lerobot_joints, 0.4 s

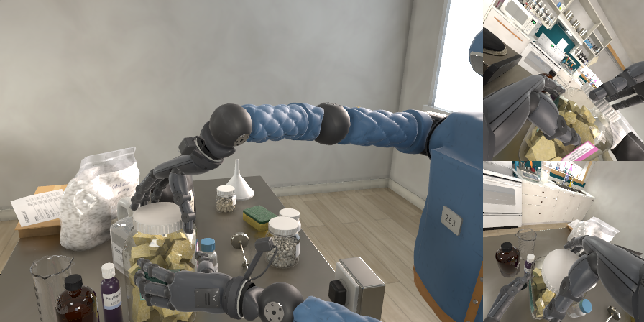R joints 106 -4 -89 33 57 -85 95, 746 -86 213, 22 15 -96, 60 -80 2, 96, tips 17 -21 117, 30 115 118, 6 115 120, -19 115 117. L joints 64 13 -58 65 31 -10 105, 733 -37 143, 27 -96 -12, -96 -27 -4, 93, tips 17 6 123, 29 -101 125, 6 -106 125, -17 -98 121. Torso joints 349. Camera 764 620 559, -22 -92 -32, -97 23 1
{"right_j1.pos": 105.6, "right_j2.pos": -4.3, "right_j3.pos": -88.8, "right_j4.pos": 32.8, "right_j5.pos": 56.7, "right_j6.pos": -84.6, "right_j7.pos": 94.6, "right_grip.pos": 100, "right_thumb_x.pos": 16.6, "right_thumb_y.pos": -20.6, "right_thumb_z.pos": 117.3, "right_index_x.pos": 30.1, "right_index_y.pos": 114.9, "right_index_z.pos": 118.3, "right_middle_x.pos": 5.6, "right_middle_y.pos": 115.2, "right_middle_z.pos": 120.1, "right_ring_x.pos": -18.8, "right_ring_y.pos": 114.9, "right_ring_z.pos": 116.5, "left_j1.pos": 63.9, "left_j2.pos": 13.1, "left_j3.pos": -58.1, "left_j4.pos": 64.8, "left_j5.pos": 31.0, "left_j6.pos": -10.3, "left_j7.pos": 104.9, "left_grip.pos": 97, "left_thumb_x.pos": 17.3, "left_thumb_y.pos": 5.9, "left_thumb_z.pos": 123.2, "left_index_x.pos": 28.6, "left_index_y.pos": -101.5, "left_index_z.pos": 124.6, "left_middle_x.pos": 5.6, "left_middle_y.pos": -105.5, "left_middle_z.pos": 125.2, "left_ring_x.pos": -17.2, "left_ring_y.pos": -98.4, "left_ring_z.pos": 121.1, "t1.pos": 348.8}

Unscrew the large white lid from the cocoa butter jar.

{"right_j1.pos": 105.7, "right_j2.pos": -4.3, "right_j3.pos": -88.8, "right_j4.pos": 32.8, "right_j5.pos": 56.7, "right_j6.pos": -84.6, "right_j7.pos": 94.5, "right_grip.pos": 100, "right_thumb_x.pos": 16.6, "right_thumb_y.pos": -10.5, "right_thumb_z.pos": 123.1, "right_index_x.pos": 29.4, "right_index_y.pos": 109.4, "right_index_z.pos": 121.1, "right_middle_x.pos": 5.6, "right_middle_y.pos": 114.1, "right_middle_z.pos": 120.6, "right_ring_x.pos": -17.4, "right_ring_y.pos": 99.9, "right_ring_z.pos": 120.6, "left_j1.pos": 63.9, "left_j2.pos": 13.0, "left_j3.pos": -58.2, "left_j4.pos": 64.6, "left_j5.pos": 30.9, "left_j6.pos": -10.2, "left_j7.pos": 104.9, "left_grip.pos": 81, "left_thumb_x.pos": 16.5, "left_thumb_y.pos": 1.9, "left_thumb_z.pos": 124.0, "left_index_x.pos": 28.6, "left_index_y.pos": -100.1, "left_index_z.pos": 125.5, "left_middle_x.pos": 5.6, "left_middle_y.pos": -105.3, "left_middle_z.pos": 125.2, "left_ring_x.pos": -16.9, "left_ring_y.pos": -98.5, "left_ring_z.pos": 121.1, "t1.pos": 348.7}
